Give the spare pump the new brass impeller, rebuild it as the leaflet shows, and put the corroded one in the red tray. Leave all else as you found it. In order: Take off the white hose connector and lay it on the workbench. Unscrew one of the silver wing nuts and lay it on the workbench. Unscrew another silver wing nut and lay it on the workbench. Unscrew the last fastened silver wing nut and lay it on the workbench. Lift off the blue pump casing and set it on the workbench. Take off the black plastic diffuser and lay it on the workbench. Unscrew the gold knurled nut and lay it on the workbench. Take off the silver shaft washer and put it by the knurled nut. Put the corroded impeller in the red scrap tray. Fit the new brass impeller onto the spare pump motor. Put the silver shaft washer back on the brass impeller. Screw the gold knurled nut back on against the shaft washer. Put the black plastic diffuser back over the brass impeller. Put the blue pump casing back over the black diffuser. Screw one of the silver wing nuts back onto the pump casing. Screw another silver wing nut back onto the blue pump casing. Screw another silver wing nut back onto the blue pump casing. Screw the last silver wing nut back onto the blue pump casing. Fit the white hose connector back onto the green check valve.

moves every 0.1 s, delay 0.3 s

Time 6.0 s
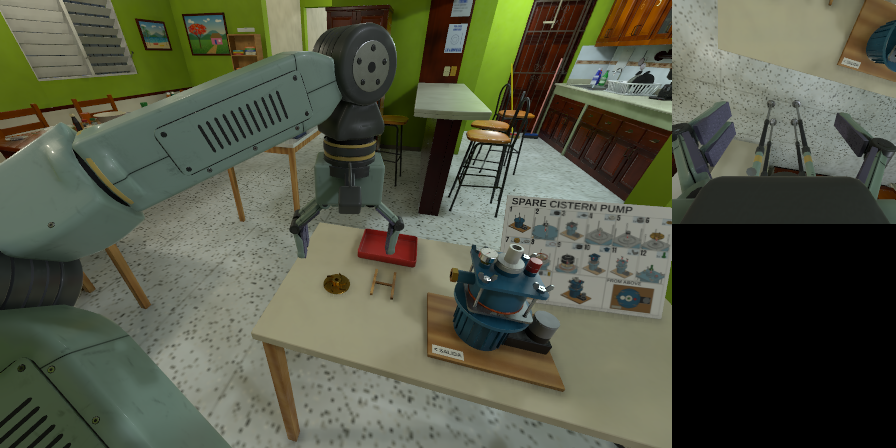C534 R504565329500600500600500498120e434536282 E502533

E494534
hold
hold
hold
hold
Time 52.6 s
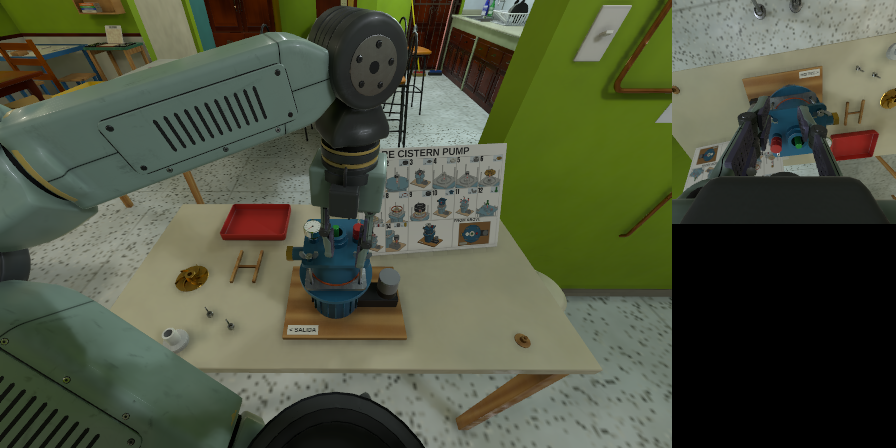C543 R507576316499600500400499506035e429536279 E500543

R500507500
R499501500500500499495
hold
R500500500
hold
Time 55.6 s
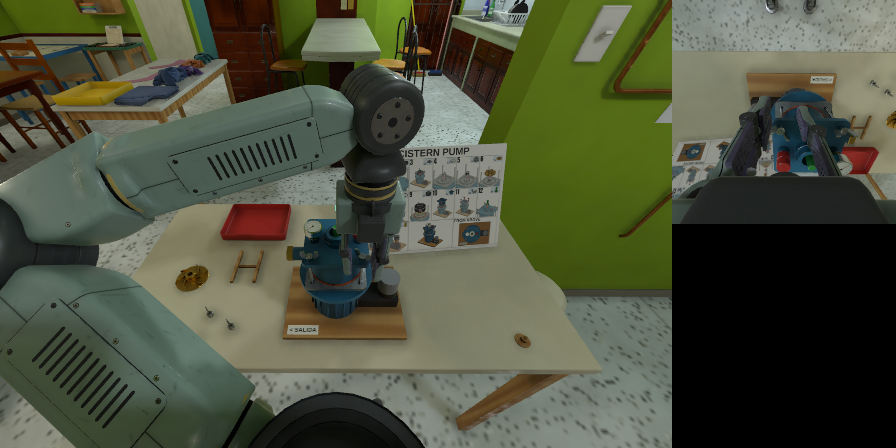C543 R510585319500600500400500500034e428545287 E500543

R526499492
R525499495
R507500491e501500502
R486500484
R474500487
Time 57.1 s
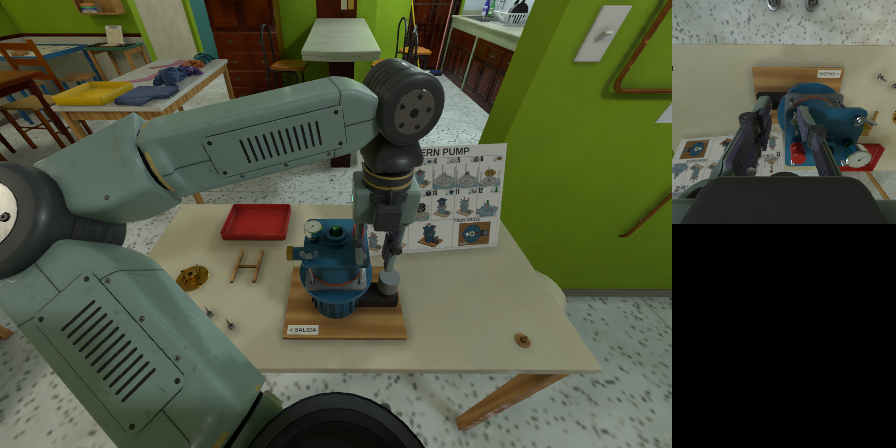C543 R519585322499600500400499499033e435540295 E500543

R476500497
R486501517
R497500529
R508500516
R518500497
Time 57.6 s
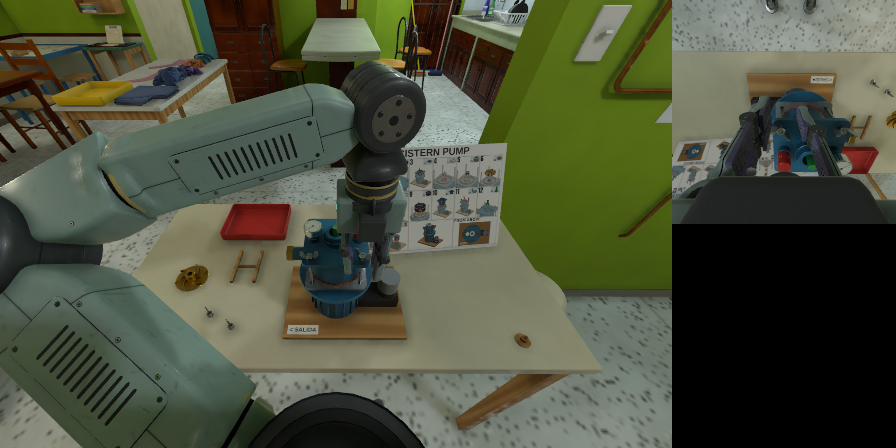C543 R510584320501600500400501499034e428545288 E500543

R525499491
R525499495
R507500491
R486500484
R474500486
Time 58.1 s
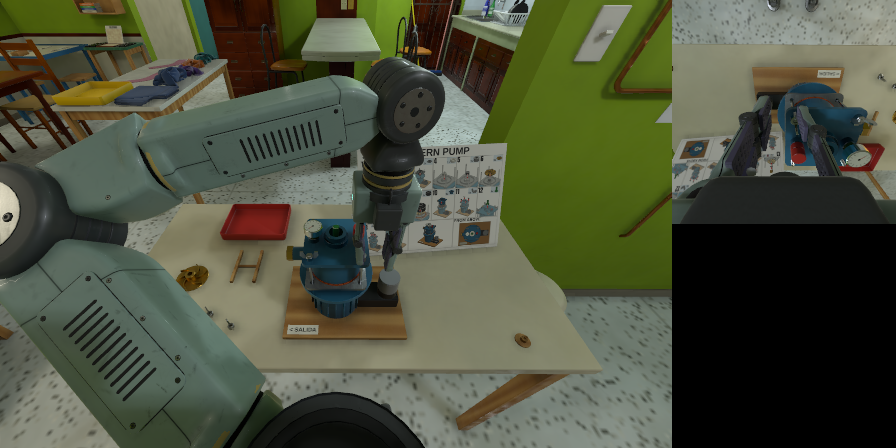C543 R519584322499600500400499499033e435541295 E500543

R475500497
R486500517
R497500529e505504512
R508500516e509499515
R518500497
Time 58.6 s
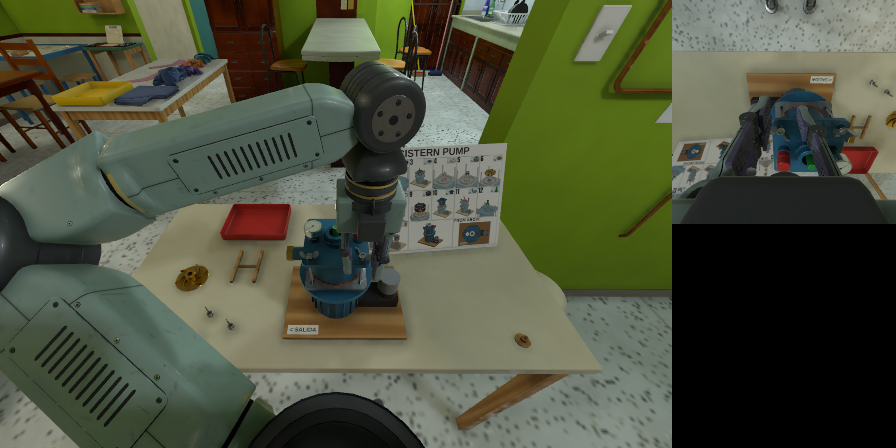C543 R510584320501600500400501500034e428545288 E500543

R526500491
R525500495
R506500491
R485500484
R474499486
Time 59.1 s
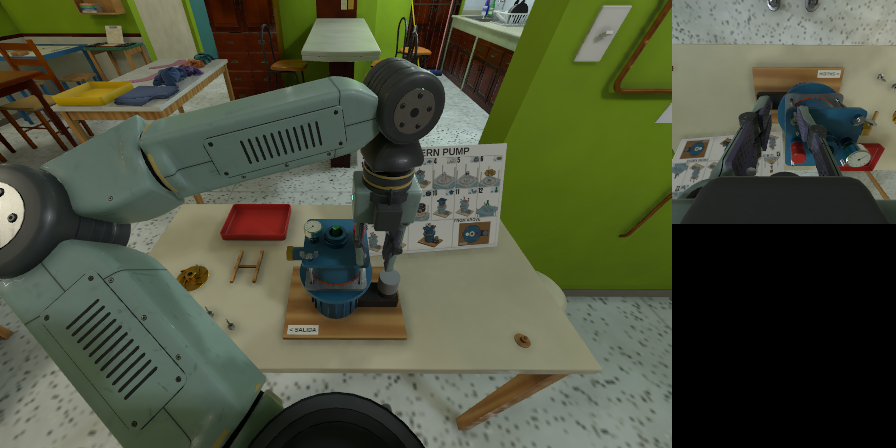C543 R519584322499600500400499499033e435541295 E500543

R476500494e483507477
R486501500e491500484
hold
hold
hold
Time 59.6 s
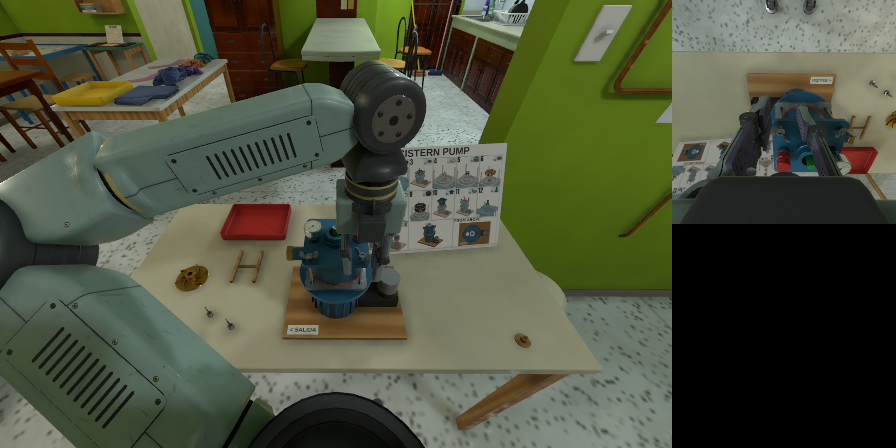C543 R510584317500600500400500499033e428544285 E500543

R500500517
R502500530
R509500518
R518500497
R525499491
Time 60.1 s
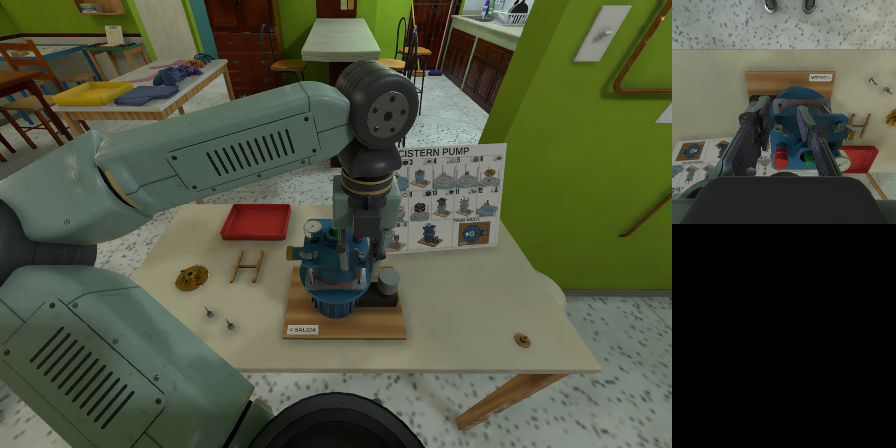C543 R510584323500600499400500500033e429544289 E500543

R525499495
R507500491
R485500484
R474499487
R476500497
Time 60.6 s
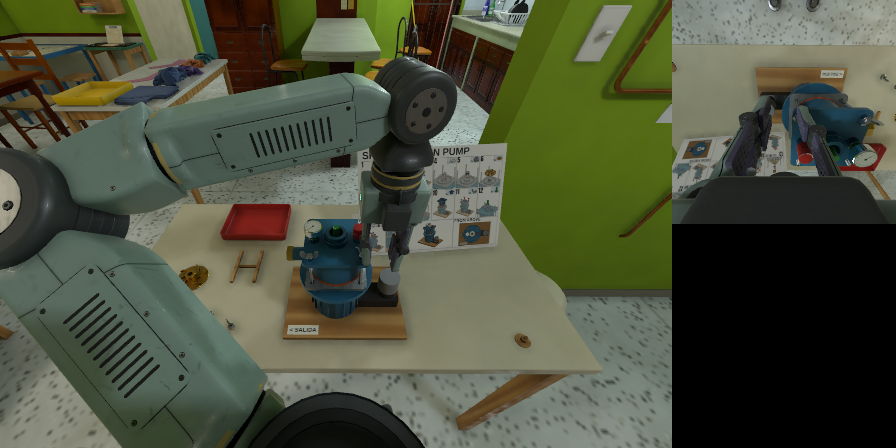C543 R519584320499600500400499499033e434539293 E500543

R486501516
R496500528
R508500517e510498515
R518500498
R526499492
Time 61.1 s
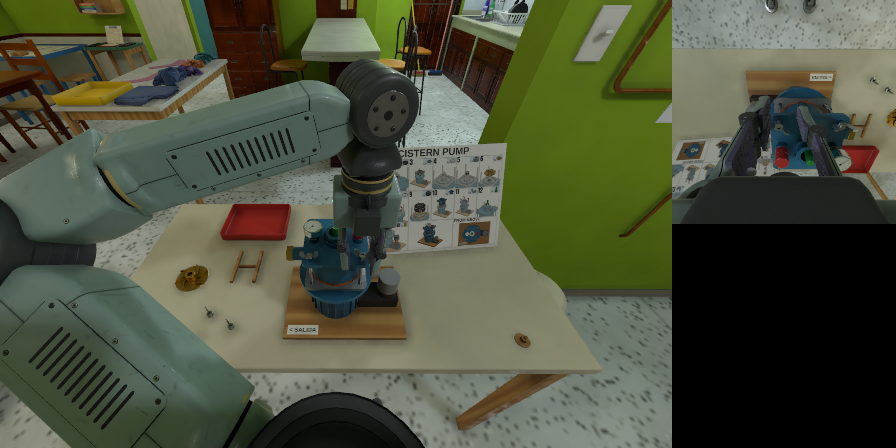C543 R510584323500600499400500500033e429544288 E500543

R525499495
R507500491
R486500484
R475499487
R476500498
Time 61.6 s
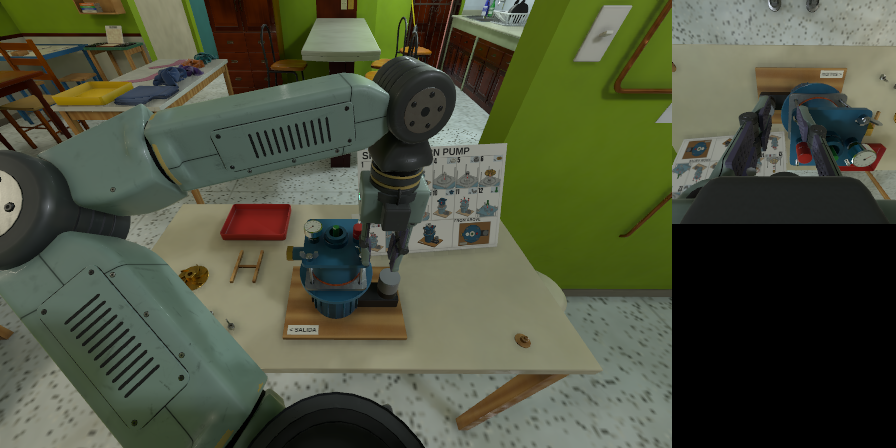C543 R519584320499600500400499499033e434539293 E500543

R486501517
R497500530500502500496
R503501525500514501500
R507503511500525501489
R506506502501520500500
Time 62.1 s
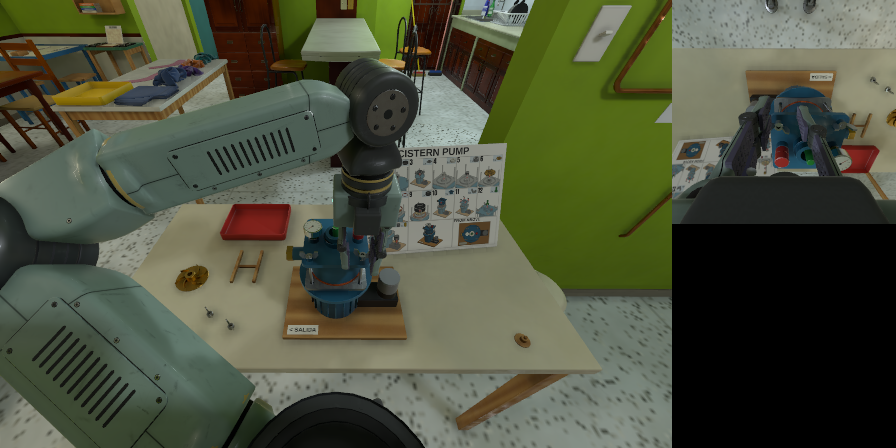C543 R510584323501600500400501501032e429544289 E500543

R503508500501509500500
R501506500
R500503500500500500485
R500501500
hold
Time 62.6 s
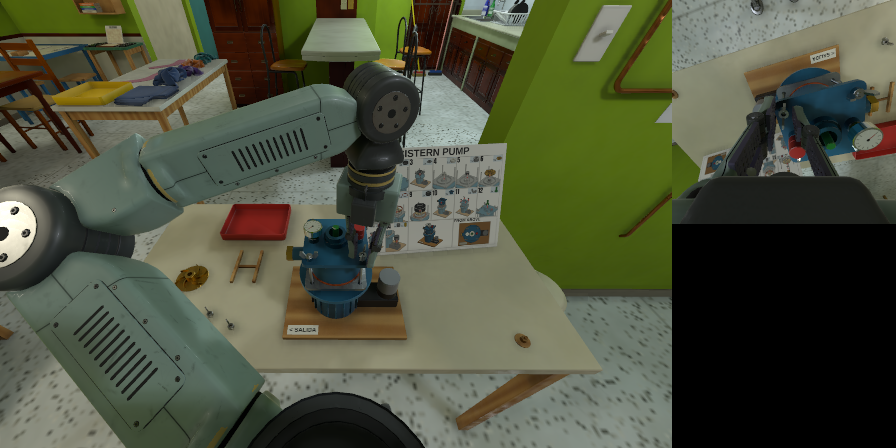C543 R512587326500600500404500527021e431549295 E500543

hold
hold
hold
hold
hold
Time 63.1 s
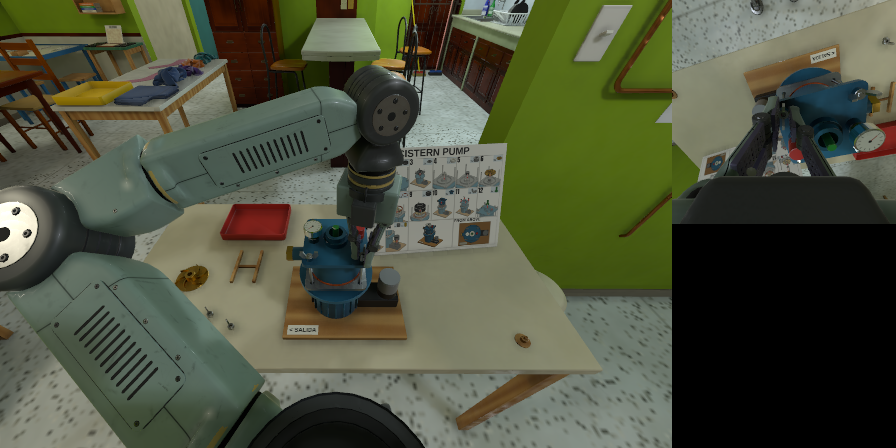C543 R512587326500600500404500526011e431549295 E500543

R500499500500486500500e500494496
R500498500500471500500
R500497500500465500500
R500497499500468500500
R500498500500480500500
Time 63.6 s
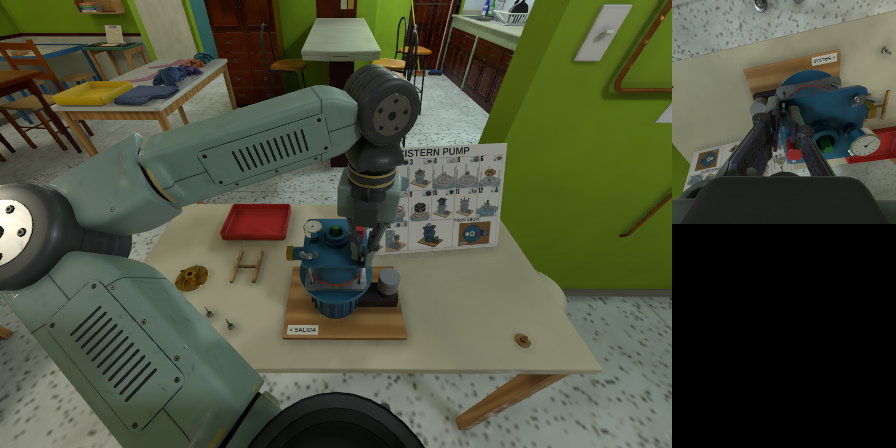C543 R512587326500600500400500505011e431545292 E500543

R500500500500493500500
hold
R500500500
R500498500
R500489500
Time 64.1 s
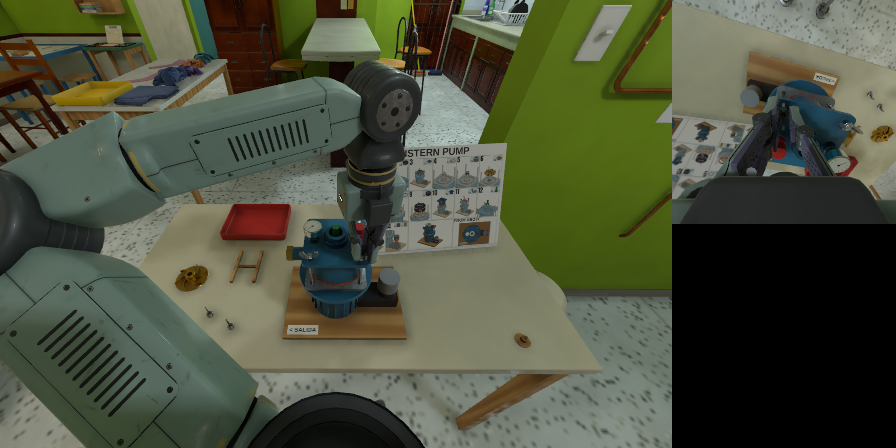C543 R512586326500600500403500475011e431540288 E500543

R499479500
R495475498500499500500
R487478497500498500500
R467487493500495500500e482509476
R449496488500492500500e472519462
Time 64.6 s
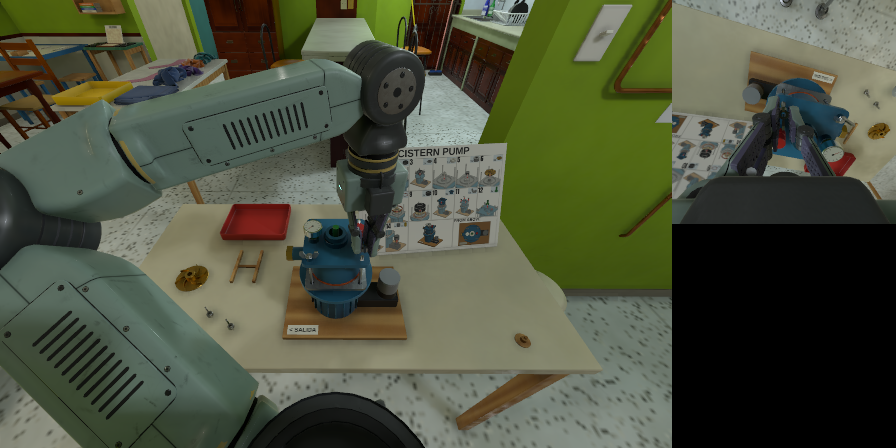C543 R511578326500600500403500474011e432537287 E500543

R439502485500491500500e469525453
R435507484499491501500e474519442
R439517485499491501500e483509434
R442528486499490501500e489507432
R449540488500490501500e491517444
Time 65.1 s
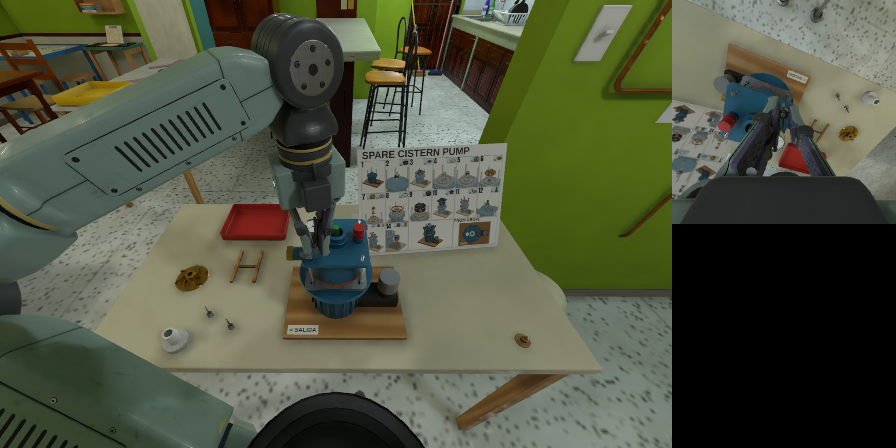C543 R485576319501600500408501462011e419546265 E500543

R459549490500490501500e496514452
R468556492500491501500e499513462
R475561493500491501500
R482565496501490500500
R488564498501490500500
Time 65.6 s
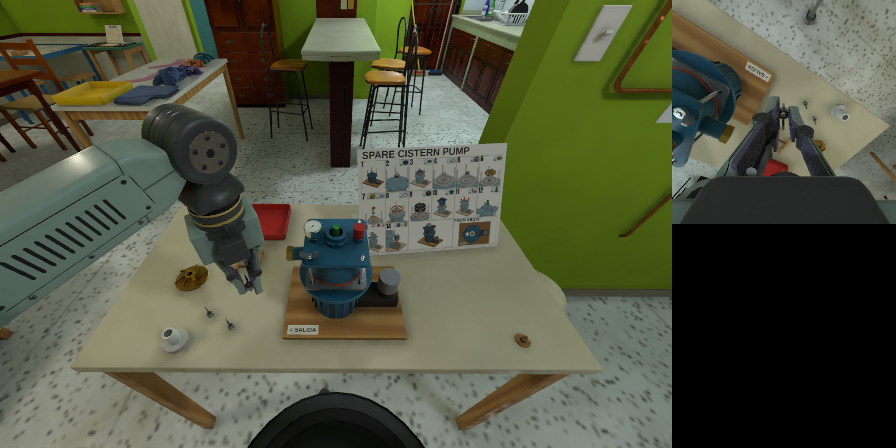C543 R460599313500600499416500445011e416553236 E500543

R492561498501491501500
R496554499501493501500
R499544499501494500500
R500530500500496500500e497517500
R500521500500497500500
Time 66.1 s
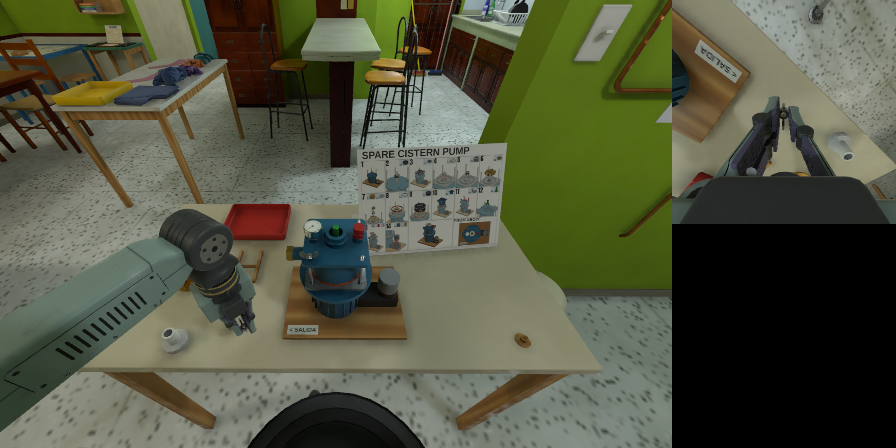C543 R453632311500600499427500432011e413567230 E500543

R500516500
R500510500
hold
hold
R500500500500500500514
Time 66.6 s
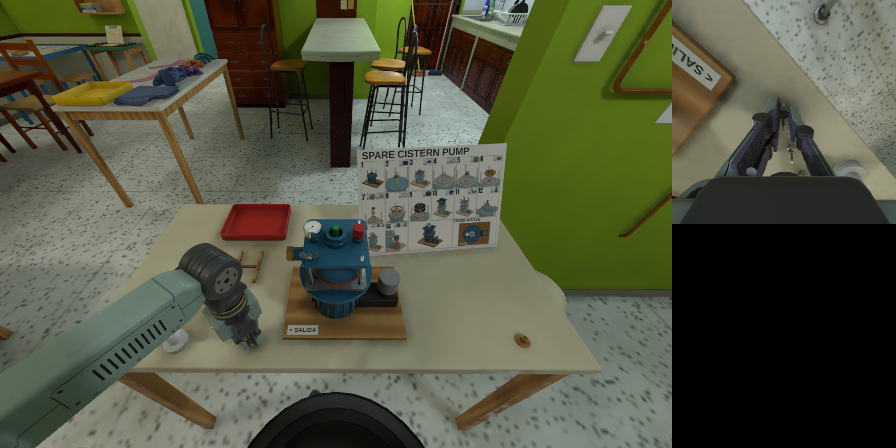C543 R453644311501600500430500429011e413574230 E500543

R500500500500500500512
hold
hold
hold
hold
hold
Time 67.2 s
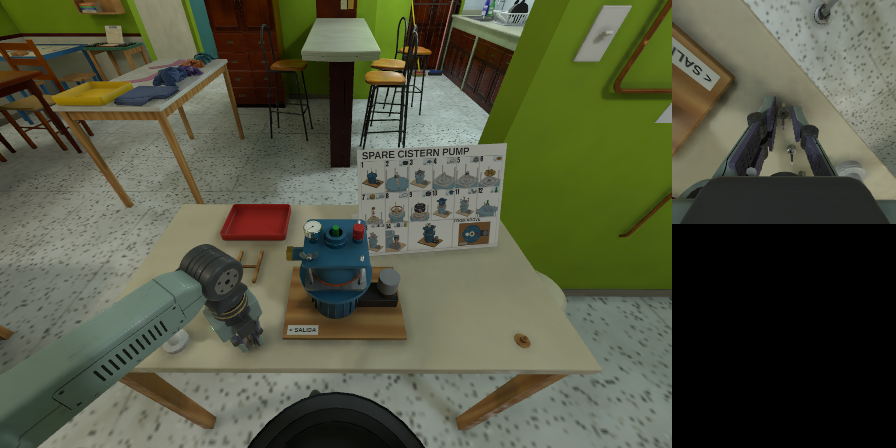C543 R453644311500600500430500429023e413574230 E500543

hold
R500490500
R500478500500501500505
R501461500500506500500
R502448501500512500500
R503441501500516500500e504477502
R505440501500517500500e504479505
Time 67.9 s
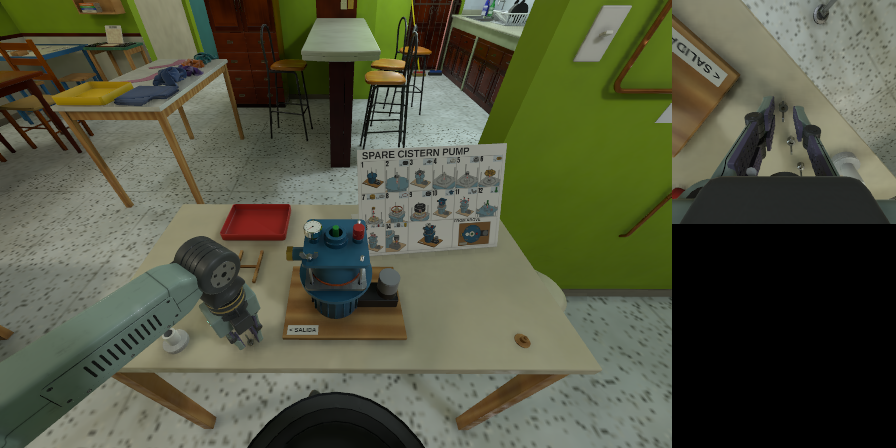C543 R453634311500600500427500431028e413569230 E500543

R509439502499518500500e503477509
R513439502499518500500
R520440503499518500505
R526444504499518499504
R534452505500518499500
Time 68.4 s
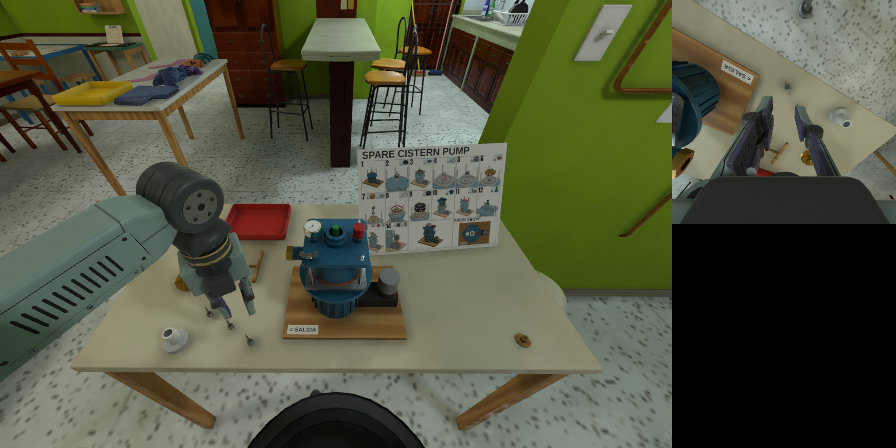C543 R457601311500600500410500457028e415555233 E500543

R542459506500518500500
R548472507499516500500e509478542
R548486507499515499500e508487545
R533504505500510499500e503499532
R517518502500506499505
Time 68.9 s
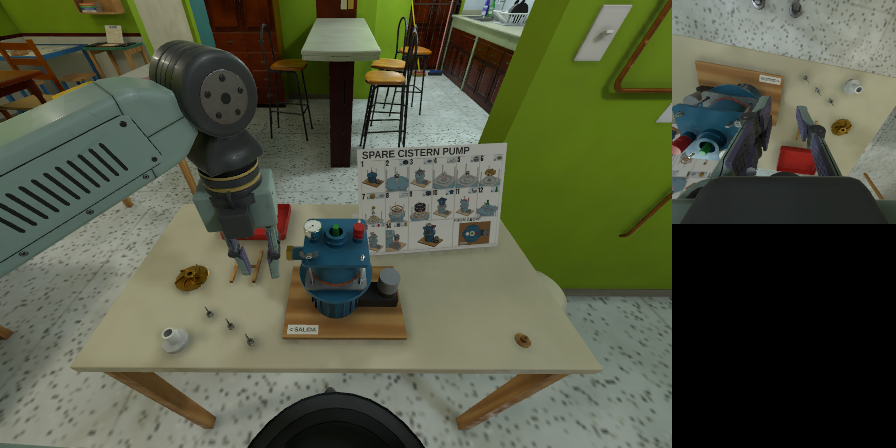C543 R476577314499600500401499488032e419542250 E500543

R506522501
R502520501
R500511500500500500496
hold
R500500500
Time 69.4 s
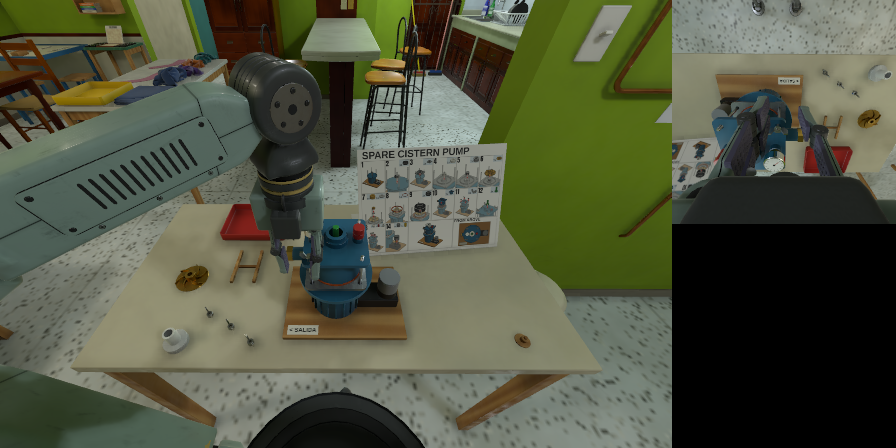C543 R486584316500600500400500499037e419544259 E500543

hold
hold
hold
R500500519
R502500533
R510500518
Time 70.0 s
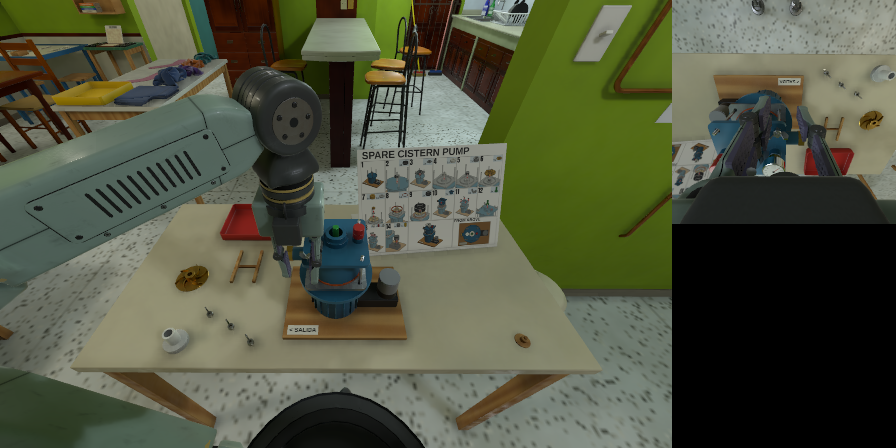C543 R486585316500600500400500499033e419544259 E500543

R518500499
R525500492
R525499495
R507500491
R486500484
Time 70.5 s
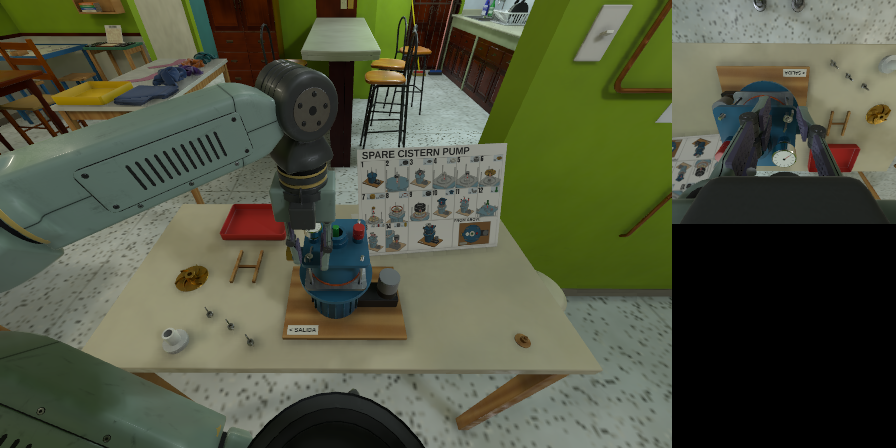C543 R492585322500600499400500499034e423540268 E500543

R474500486
R476500497
R486500517
R497500529
R509500516
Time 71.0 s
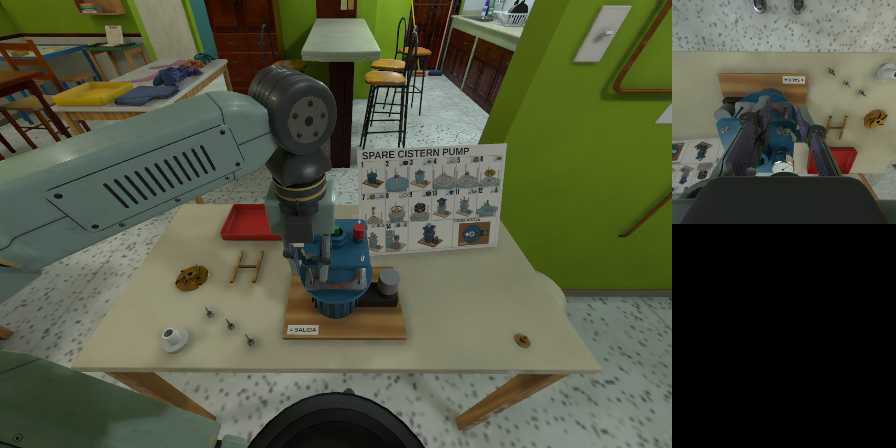C543 R487585317500600500400500499033e419544260 E500543

R518500498
R525499492
R525499495
R507500491
R486500484
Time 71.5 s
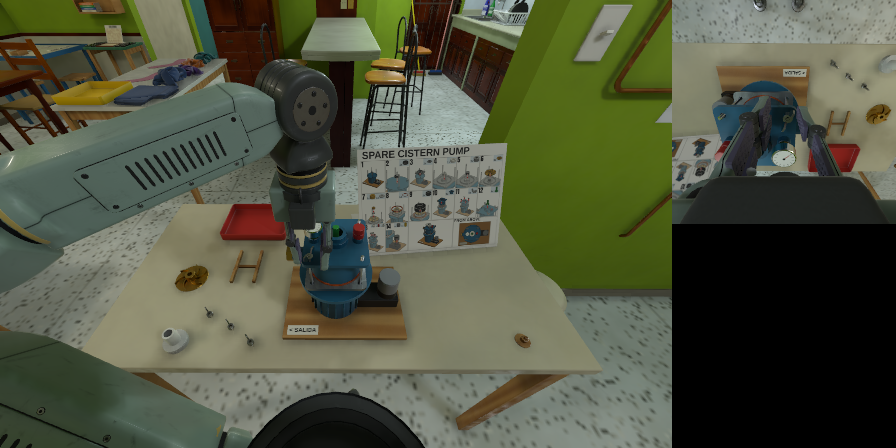C543 R492585322500600499400500499034e423540268 E500543

R474500486
R476500497
R486500516
R497500528
R508500516
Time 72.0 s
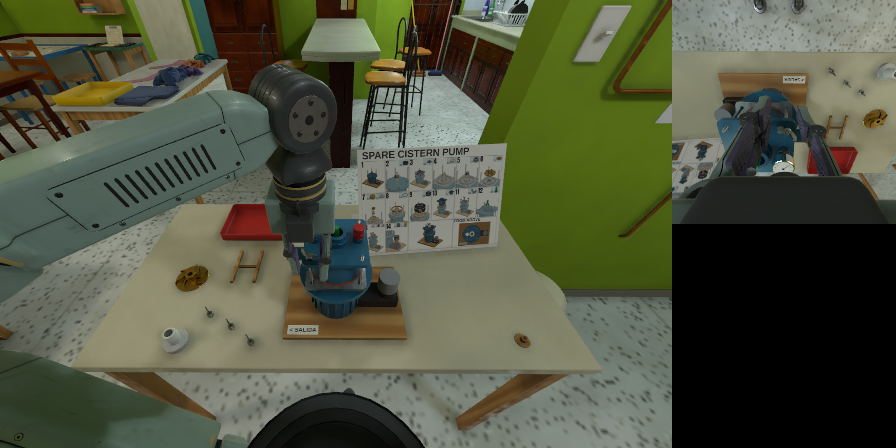C543 R487585317500600500400500499033e420544261 E500543

R518500498
R525499492
R525499495
R507500491
R486500484
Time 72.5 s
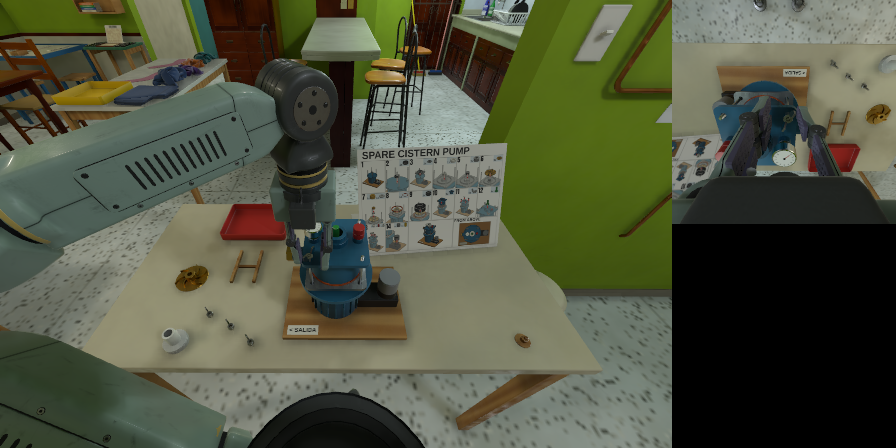C543 R492585322500600499400500499033e423540268 E500543

R474500486
R476500497
R487501516
R498500529
R508500517
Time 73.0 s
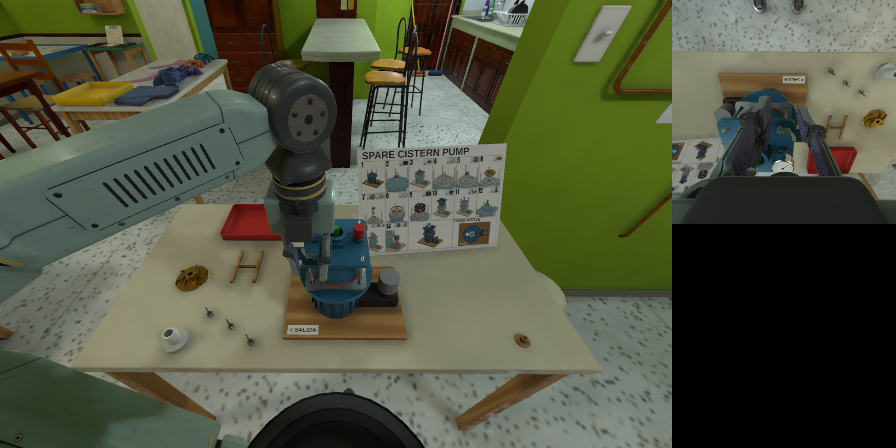C543 R487585317500600500400500499033e419544260 E500543

R518500497e505495510
R525499491
R525499495
R507500491
R485500484
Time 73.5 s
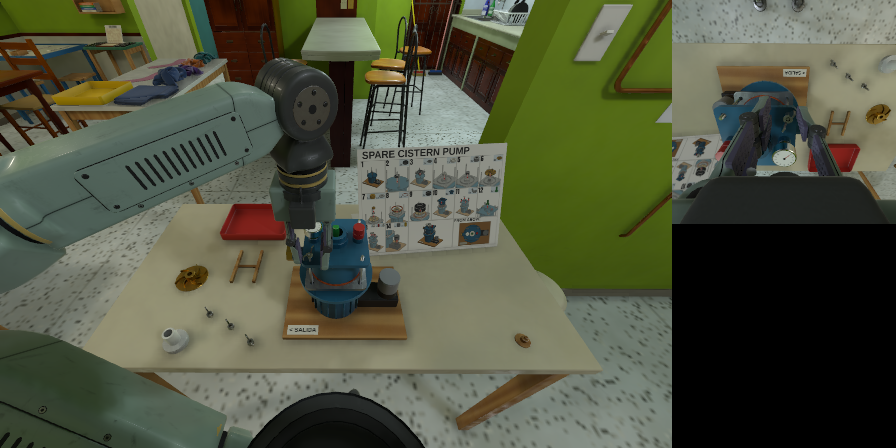C543 R493584322500600500400500499034e422541268 E500543

R474500487
R476500497
R486500516
R497500529
R508500517
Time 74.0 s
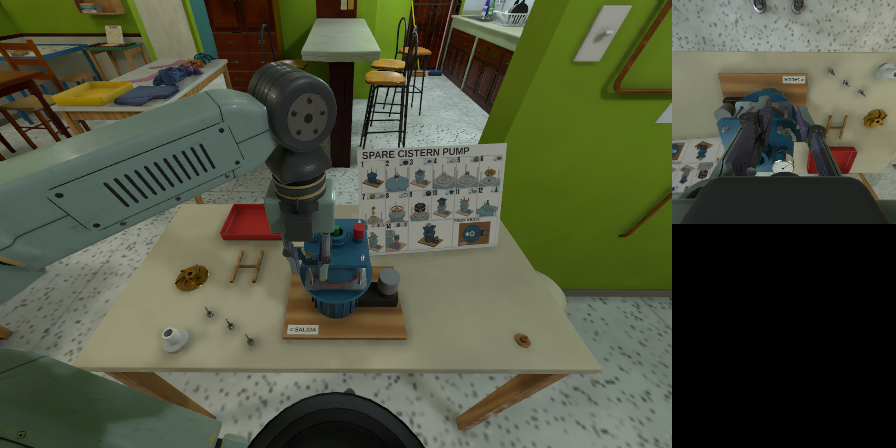C543 R487584317500600500400500499033e419544261 E500543

R518500498
R525500491
R525499495
R507500491
R486500484
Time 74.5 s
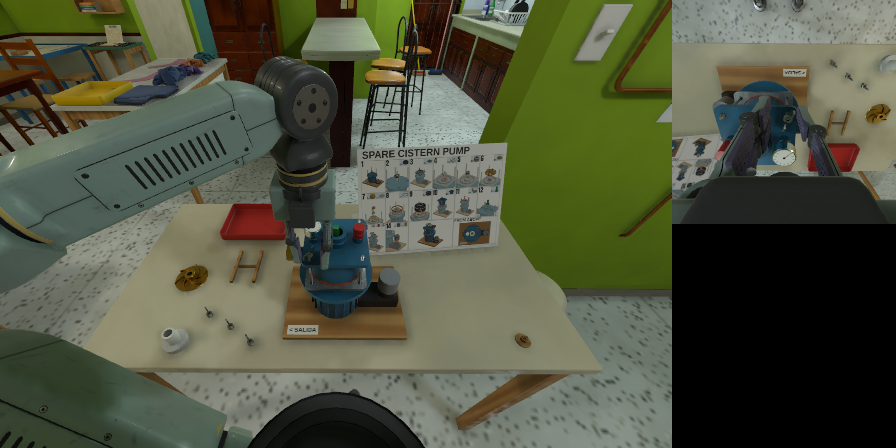C543 R492584322500600500400500499034e422541268 E500543

R474500486
R476500497
R487500517
R497500529
R508500517
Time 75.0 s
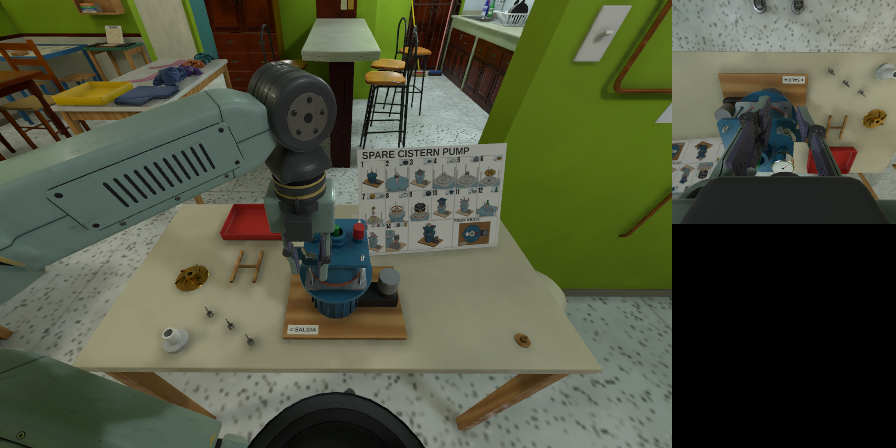C543 R487584317500600500400500499033e419544261 E500543

R517500497
R525499491
R525500495
R507500491
R486500484
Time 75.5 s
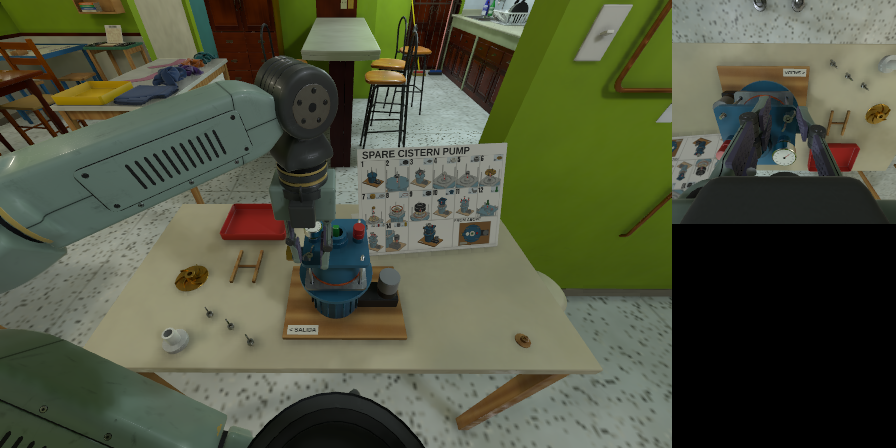C543 R492584322500600500400500499034e422541268 E500543

R474500486
R475500494
R486500500
R495500500
hold
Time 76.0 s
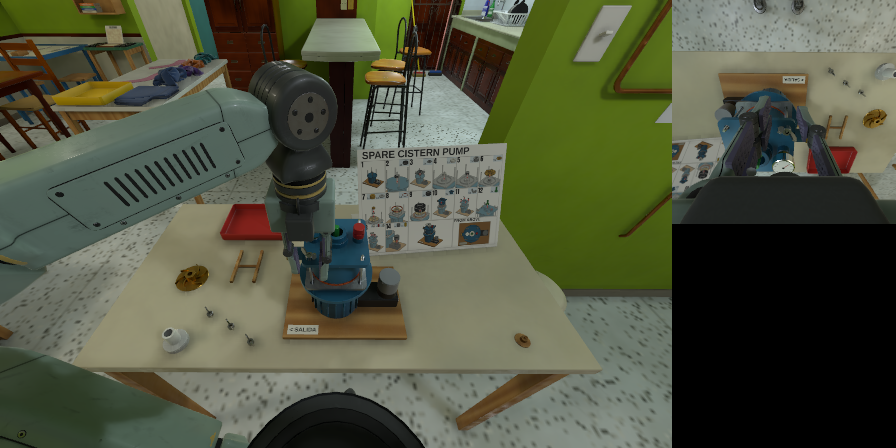C543 R487584317500600500400500499033e419544261 E500543

R500500500
hold
hold
R500500517
R502500530
R509500518
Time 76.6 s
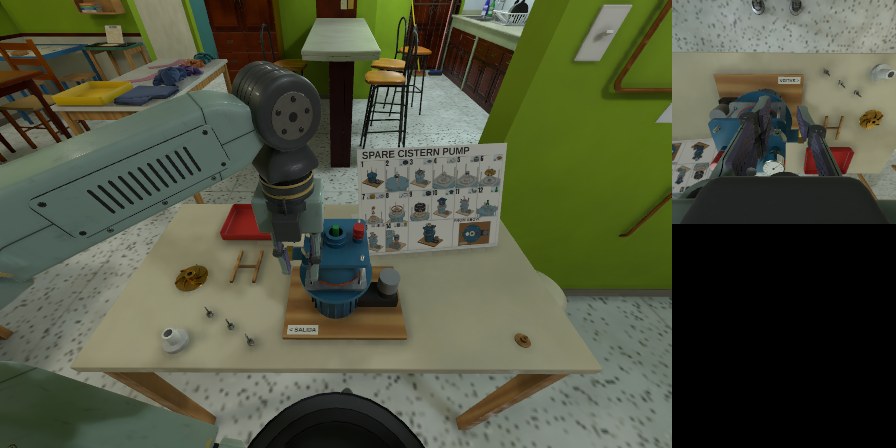C543 R486584316500600500400500499033e419545260 E500543

R518500497
R525499491
R525500495
R507501491
R485500484e488513481
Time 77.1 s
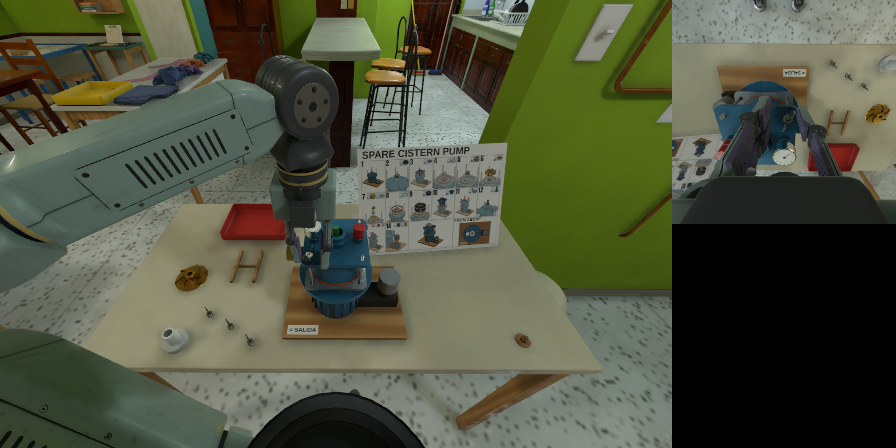C543 R493584322500600500400500499034e422541269 E500543

R474499487
R475500497
R486501516
R497500528
R509500516
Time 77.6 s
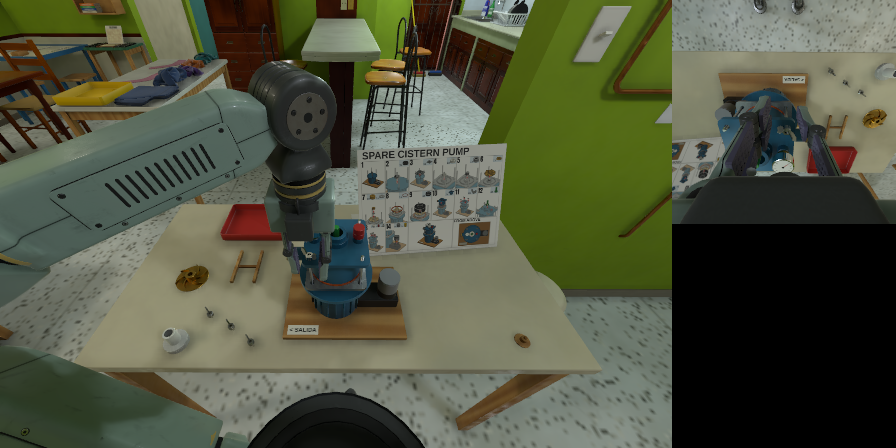C543 R487584317500600500400500499033e419545262 E500543

R518500499
R525499492
R525499495
R508500491
R486500484
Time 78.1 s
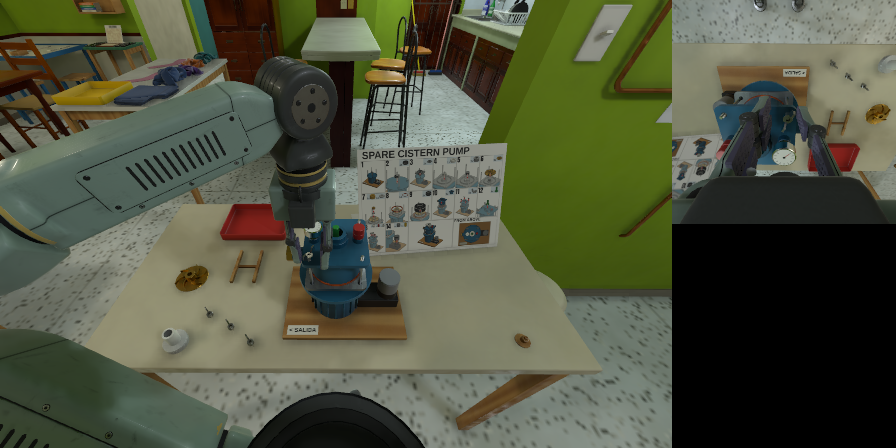C543 R492584322500600500400500499033e422542269 E500543

R474500486
R475500497
R486500517
R496500530500502500496
R504501525500514501500
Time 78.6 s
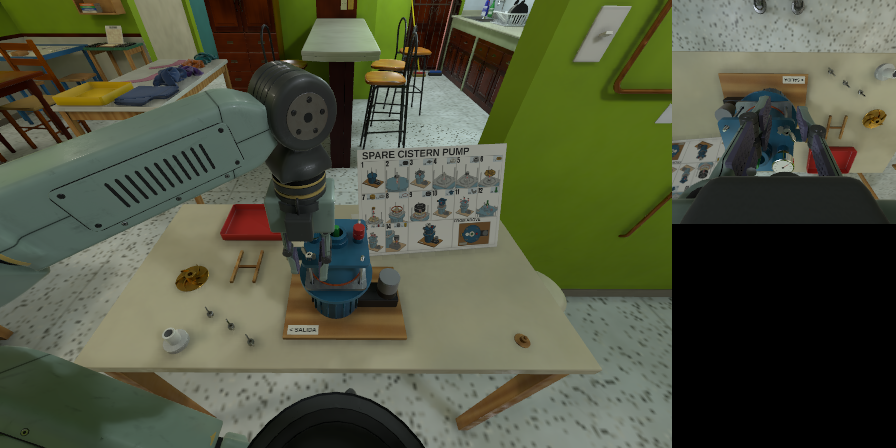C543 R487584317500600500400500499033e419545262 E500543

R508503512500525500489
R506506503501520500500
R502508500501509500500
R501507500
R501503500500501500485
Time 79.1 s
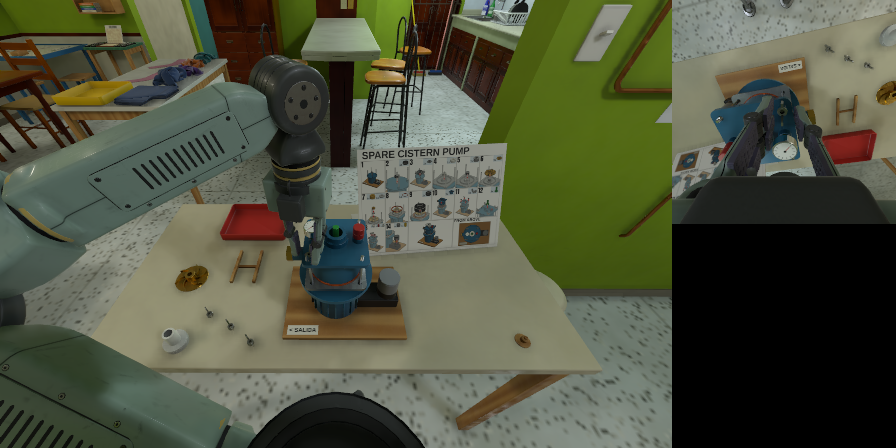C543 R488585326500600500403500524021e420549272 E500543

hold
hold
hold
hold
hold
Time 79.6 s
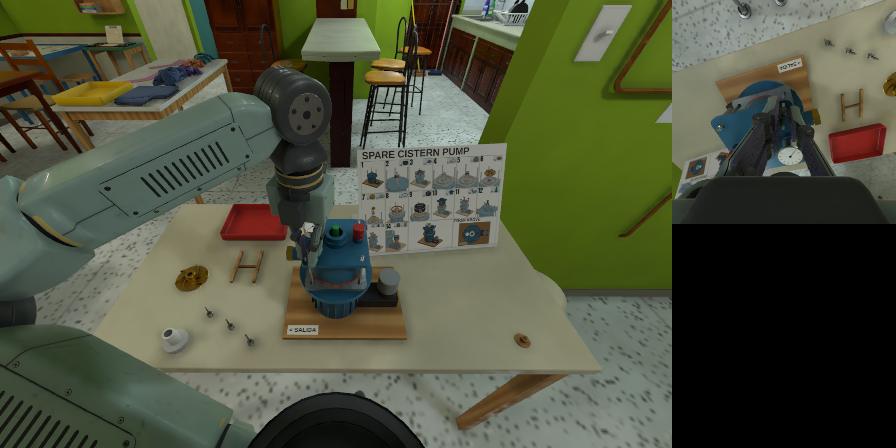C543 R488587326500600500404500527012e420550272 E500543

hold
hold
R500499500500485500500
R500498500500471500500
R500497499500465500500
